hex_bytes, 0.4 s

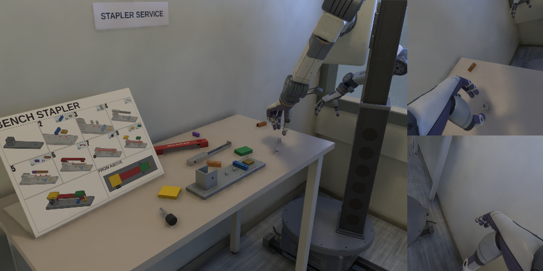R 710 629 1861, 0 100 0, -98 0 17, 96, tips 15 -12 123, 21 106 124, 4 106 125, -13 107 122, -28 104 102. L 299 479 1235, 0 100 0, 26 0 -96, 45, tips 15 -17 124, 23 -76 125, 6 -77 125, -10 -40 66, -21 -39 60. Base. Camera 1339, 0 38 93, 100 0 0

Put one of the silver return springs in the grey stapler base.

80080080080080080000080080080080080080080080080080080080080080080080080081580080080087C800800800800800800800800800800800800800800800800800800
